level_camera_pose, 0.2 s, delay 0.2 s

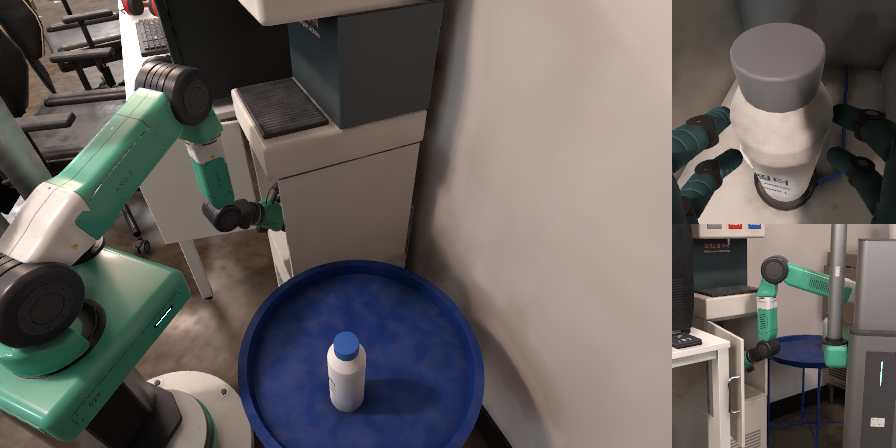R -113 734 817, 67 53 52, 61 0 -79, 70, tips 18 -45 147, 18 42 147, -18 42 147, -18 -42 147. Camera 850, -2 68 73, 100 2 0
R472683454567553552561500421070t500500500i500500500m500500500r500500500

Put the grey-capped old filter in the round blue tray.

R472684455567553552561500421075t500499500i500504500m500504500r500496500
